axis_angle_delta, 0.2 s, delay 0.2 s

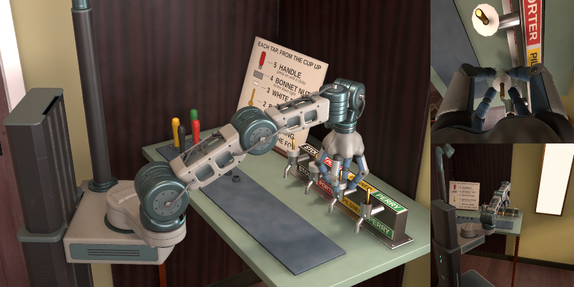R 622 104 132, 0 0 -100, 91 -42 0, 44, tips 0 -32 157, 32 0 157, 0 32 158, -32 0 157. Base. Camera 382 -1356 1011, -6 88 -46, 100 6 -2

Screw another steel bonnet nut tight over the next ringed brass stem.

position: 0.0 0.0 0.0; rotation: -0.01 0.00 1.00 50.1; gripper: 4.5; thumb: 0.0 0.0 0.0; index: 0.0 0.0 0.0; middle: 0.0 0.0 0.0; ring: 0.0 0.0 0.0
base: 0.0 0.0 0.0
